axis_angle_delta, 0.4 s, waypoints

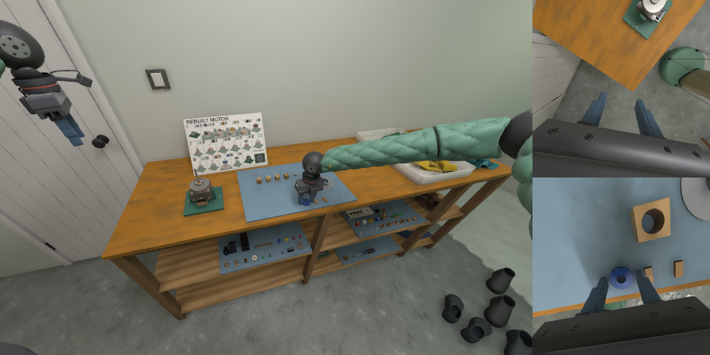R 720 -130 874, 0 0 -100, 32 -95 0, 48. L 571 581 1233, 0 0 -100, -77 -64 0, 50. Camera 147 10 1462, 78 6 -63, 7 -100 0

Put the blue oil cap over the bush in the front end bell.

right position: 0.0 0.0 0.0; rotation: 0.97 0.24 0.00 0.5; gripper: 3.1
left position: 0.1 0.0 0.0
